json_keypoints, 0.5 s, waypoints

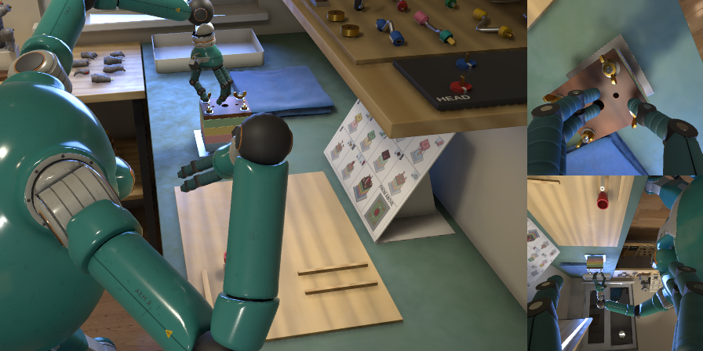R 302 -244 332, 8 76 -64, -100 10 -1, 126, tips 0 -75 146, 12 74 147, -12 74 147. L 520 434 148, 7 -8 -99, -64 76 -11, 33, tips 0 24 145, 12 -26 147, -12 -26 147. Base. Camera -23 -1096 877, 35 78 -52, 91 -42 0
{"right": {"points": [292.7, -335.4, 408.8, 374.8, -250.9, 332.3, 229.4, -236.7, 331.4], "thumb": [0.0, -74.9, 145.6], "index": [11.5, 73.7, 146.7], "middle": [-11.5, 73.7, 146.7]}, "left": {"points": [511.2, 443.3, 267.0, 502.4, 454.1, 144.9, 536.7, 413.5, 150.5], "thumb": [0.0, 24.2, 145.3], "index": [11.5, -26.3, 146.9], "middle": [-11.5, -26.4, 146.6]}, "base": [0.0, 0.0, 0.000]}

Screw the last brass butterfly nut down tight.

{"right": {"points": [293.2, -333.6, 409.9, 375.4, -250.2, 332.4, 230.1, -235.5, 331.7], "index": [11.5, 73.6, 146.8], "middle": [-11.5, 73.6, 146.8]}, "left": {"points": [517.5, 474.7, 264.3, 508.9, 483.4, 143.0, 536.7, 450.9, 146.3], "thumb": [0.0, 25.8, 145.7], "index": [11.5, -19.6, 146.9], "middle": [-11.5, -15.4, 146.6]}, "base": [-0.2, -0.2, 0.000]}
